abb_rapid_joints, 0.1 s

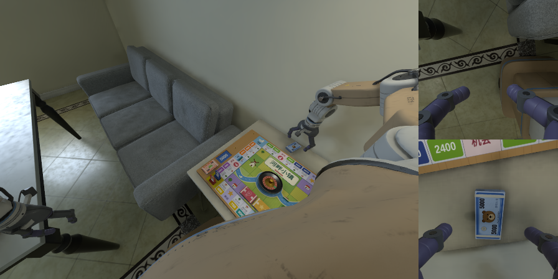R joints 83 80 -119 67 -54 7 83, 251 -674 52, 0 -9 -100, 100 -2 0, 86, tips 0 -51 146, 0 51 146. L joints 98 45 -121 98 -64 1 -128, 383 348 107, 0 0 -100, 1 -100 0, 43, tips 0 30 146, 0 -30 147. Torso joints 535. Base. Camera 85 -39 639, 55 -31 -78, -49 -87 0
T_ROB_R: MoveAbsJ [82.6,79.5,-119.1,67.0,-53.7,7.0,83.2], vmax, fine, tool0;
T_ROB_R: g_MoveTo 85.6;
T_ROB_R: Set_thumb [0.0,-51.1,146.2];
T_ROB_R: Set_index [0.0,51.0,146.2];
T_ROB_L: MoveAbsJ [97.6,45.2,-120.6,98.0,-63.8,1.3,-127.7], vmax, fine, tool0;
T_ROB_L: g_MoveTo 43.3;
T_ROB_L: Set_thumb [0.0,30.3,146.1];
T_ROB_L: Set_index [0.0,-29.6,146.7];
Set_torso [534.7];
Set_base [0.0,0.0,0.0];

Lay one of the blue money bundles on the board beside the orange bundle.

T_ROB_R: MoveAbsJ [82.1,79.2,-119.3,66.8,-53.1,7.2,83.3], vmax, fine, tool0;
T_ROB_R: g_MoveTo 77.0;
T_ROB_R: Set_thumb [0.0,-46.1,146.2];
T_ROB_R: Set_index [0.0,44.0,146.2];
T_ROB_L: MoveAbsJ [97.5,45.1,-120.6,97.9,-63.7,1.3,-127.7], vmax, fine, tool0;
T_ROB_L: g_MoveTo 43.6;
T_ROB_L: Set_thumb [0.0,30.1,145.7];
T_ROB_L: Set_index [0.0,-29.7,146.6];
Set_base [0.1,0.0,0.0];
